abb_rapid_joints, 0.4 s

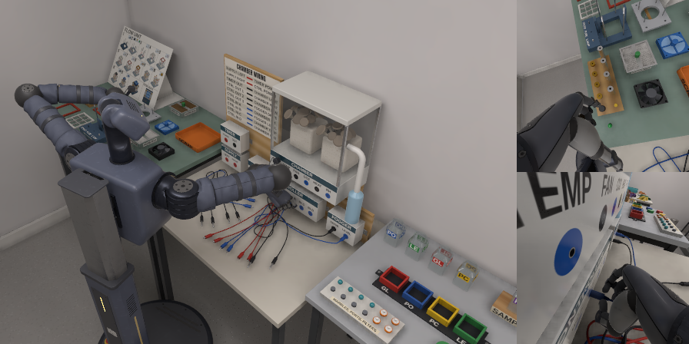R joints 89 39 -123 90 -124 87 -2, 578 -355 843, 42 -12 -90, -28 -96 -1, 5, tips 15 34 106, 18 63 108, 7 45 63, -10 44 56, -22 42 50. L joints -12 115 14 126 -80 76 -43, 414 340 1057, 17 -49 -85, 0 -87 50, 72, tips 15 12 123, 16 -106 124, 6 -44 74, -10 -40 66, -21 -39 60. Torso joints 698. Base. Camera -744 -963 2133, 69 40 -61, 50 -86 1
T_ROB_R: MoveAbsJ [89.3,38.8,-123.1,90.4,-124.1,87.5,-2.0], vmax, fine, tool0;
T_ROB_R: g_MoveTo 4.9;
T_ROB_R: Set_thumb [15.5,33.8,105.6];
T_ROB_R: Set_index [17.7,62.7,108.3];
T_ROB_R: Set_middle [6.7,44.7,62.8];
T_ROB_R: Set_ring [-10.2,43.7,55.7];
T_ROB_R: Set_little [-22.5,42.2,50.5];
T_ROB_L: MoveAbsJ [-11.7,114.8,14.5,126.0,-80.2,76.0,-42.7], vmax, fine, tool0;
T_ROB_L: g_MoveTo 72.1;
T_ROB_L: Set_thumb [15.1,12.3,123.0];
T_ROB_L: Set_index [15.5,-105.6,123.8];
T_ROB_L: Set_middle [6.2,-44.1,73.9];
T_ROB_L: Set_ring [-9.9,-40.2,66.2];
T_ROB_L: Set_little [-21.0,-39.1,59.5];
Set_torso [698.0];
Set_base [0.0,0.0,0.0];

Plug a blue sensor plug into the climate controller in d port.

T_ROB_R: MoveAbsJ [87.9,37.5,-117.8,91.4,-111.2,100.4,15.1], vmax, fine, tool0;
T_ROB_R: g_MoveTo 15.4;
T_ROB_R: Set_thumb [16.6,25.4,106.3];
T_ROB_R: Set_index [16.5,68.6,108.0];
T_ROB_R: Set_middle [6.7,43.6,72.7];
T_ROB_R: Set_ring [-10.1,41.3,63.6];
T_ROB_R: Set_little [-21.2,39.4,57.8];
T_ROB_L: MoveAbsJ [-12.0,114.8,14.4,126.0,-80.5,75.7,-42.5], vmax, fine, tool0;
T_ROB_L: g_MoveTo 71.6;
T_ROB_L: Set_thumb [15.1,12.0,123.1];
T_ROB_L: Set_index [15.7,-105.7,124.2];
T_ROB_L: Set_middle [6.1,-44.1,73.8];
T_ROB_L: Set_ring [-10.0,-40.3,65.7];
T_ROB_L: Set_little [-21.6,-39.1,60.1];
Set_torso [700.1];
